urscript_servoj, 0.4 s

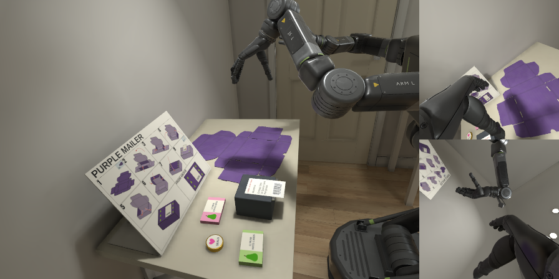R joints 96 68 -83 129 -33 -25 42, 509 -151 1261, 97 6 22, -13 94 33, 96, tips 15 -12 123, 21 106 124, 4 106 125, -13 107 122, -28 104 102. L joints 95 20 -49 80 51 -107 42, 583 119 1175, 0 0 -100, -100 0 0, 96, tips 15 12 123, 21 -106 124, 4 -106 125, -13 -107 122, -28 -104 102. Torso joints 274. Base. Camera 409 942 1382, 37 -81 -45, -93 -34 -14
servoj([1.6696, 1.1789, -1.4474, 2.2485, -0.5729, -0.4386, 0.7331]) # right
rq_move(0) # right
set_thumb([0.015, -0.012, 0.123]) # right
set_index([0.021, 0.106, 0.124]) # right
set_middle([0.004, 0.106, 0.125]) # right
set_ring([-0.013, 0.107, 0.122]) # right
set_little([-0.028, 0.104, 0.102]) # right
servoj([1.6531, 0.3437, -0.8566, 1.3933, 0.8895, -1.8610, 0.7338]) # left
rq_move(0) # left
set_thumb([0.015, 0.012, 0.123]) # left
set_index([0.021, -0.106, 0.124]) # left
set_middle([0.004, -0.106, 0.125]) # left
set_ring([-0.013, -0.107, 0.122]) # left
set_little([-0.028, -0.104, 0.102]) # left
set_torso([0.274])
set_base([0.000, 0.000, 0.0000])

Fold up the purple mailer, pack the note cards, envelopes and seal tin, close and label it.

servoj([1.6905, 1.0477, -1.4680, 2.2214, -0.1041, -0.8255, 0.9973]) # right
servoj([1.6532, 0.3444, -0.8559, 1.3963, 0.8902, -1.8626, 0.7352]) # left
set_base([0.000, 0.000, -0.0003])
